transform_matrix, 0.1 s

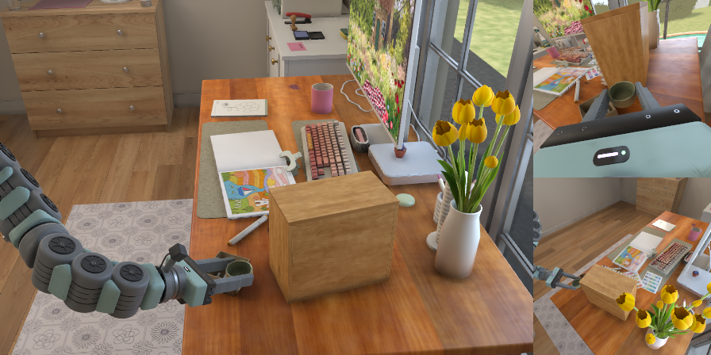R 582 225 94, 48 81 -34, 86 -51 0, 56. Base. Camera 965 -539 838, -32 79 -52, 93 37 -1
matrix: 0.172 0.859 0.482 0.582 0.293 -0.512 0.807 0.225 0.940 0.002 -0.340 0.094; gripper: 0.056
base: 0.000 0.000 0.000

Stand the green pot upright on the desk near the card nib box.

matrix: 0.173 0.860 0.481 0.607 0.295 -0.511 0.807 0.194 0.940 0.003 -0.342 0.075; gripper: 0.053
